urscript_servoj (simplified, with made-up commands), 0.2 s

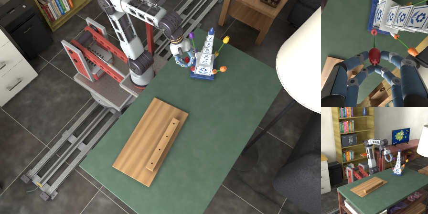R joints 4 -25 106 6 77 -44, 623 8 1055, 37 8 -92, 69 64 34, 22, tips 19 -18 146, 18 20 146, -18 5 146, -18 -5 146. Torso joints 108. Base. Camera 973 -659 2158, -26 32 -91, 81 59 -2
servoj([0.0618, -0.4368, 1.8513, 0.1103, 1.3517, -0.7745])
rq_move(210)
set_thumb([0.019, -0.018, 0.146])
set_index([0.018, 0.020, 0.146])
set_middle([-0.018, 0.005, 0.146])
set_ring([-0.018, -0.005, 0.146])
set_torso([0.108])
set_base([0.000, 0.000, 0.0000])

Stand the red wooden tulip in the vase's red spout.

servoj([0.0538, -0.4368, 1.8651, 0.1078, 1.3371, -0.7684])
rq_move(240)
set_thumb([0.019, -0.006, 0.142])
set_index([0.018, 0.002, 0.139])
set_middle([-0.018, -0.013, 0.136])
set_ring([-0.018, 0.014, 0.136])
